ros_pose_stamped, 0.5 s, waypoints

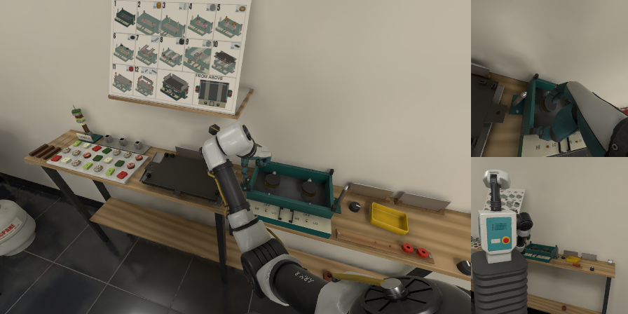R 509 -345 156, 0 -2 -100, 35 -94 2, 61, tips 15 9 124, 24 86 126, 6 85 125, -10 40 66, -21 39 60. Base. Head -28 40. Camera 74 -43 662, 67 -36 -65, -47 -88 1
pose: {position: {x: 0.5090, y: -0.3453, z: 0.1563}, orientation: {x: 0.984, y: 0.180, z: -0.001, w: 0.011}}
gripper: {position: 0.0615}
thumb: {thumb_x: 0.0150, thumb_y: 0.0089, thumb_z: 0.1245}
index: {index_x: 0.0240, index_y: 0.0855, index_z: 0.1256}
middle: {middle_x: 0.0061, middle_y: 0.0852, middle_z: 0.1247}
ring: {ring_x: -0.0098, ring_y: 0.0399, ring_z: 0.0659}
little: {little_x: -0.0215, little_y: 0.0390, little_z: 0.0596}
base: {forward: 0.0000, left: 0.0000, turn_left: 0.000}
head: {pan: -0.488, tilt: 0.697}

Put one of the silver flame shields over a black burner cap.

pose: {position: {x: 0.5673, y: -0.2818, z: 0.1145}, orientation: {x: 0.943, y: 0.332, z: -0.004, w: 0.001}}
gripper: {position: 0.0624}
thumb: {thumb_x: 0.0150, thumb_y: 0.0086, thumb_z: 0.1245}
index: {index_x: 0.0240, index_y: 0.0853, index_z: 0.1256}
middle: {middle_x: 0.0061, middle_y: 0.0855, middle_z: 0.1245}
ring: {ring_x: -0.0098, ring_y: 0.0400, ring_z: 0.0661}
little: {little_x: -0.0212, little_y: 0.0390, little_z: 0.0594}
base: {forward: 0.0001, left: -0.0002, turn_left: 0.000}
